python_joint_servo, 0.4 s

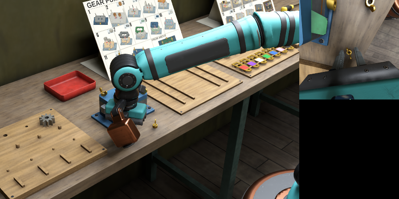R joints 6 9 98 0 73 -67, 736 -66 14, 0 0 -100, -88 47 0, 32. Camera 937 951 795, -22 -82 -53, -97 24 3
arm.servo_j([0.097, 0.159, 1.712, -0.002, 1.268, -1.173])
arm.gripper.move(0.032)

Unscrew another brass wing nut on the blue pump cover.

arm.servo_j([0.113, 0.133, 1.619, -0.001, 1.387, -1.055])
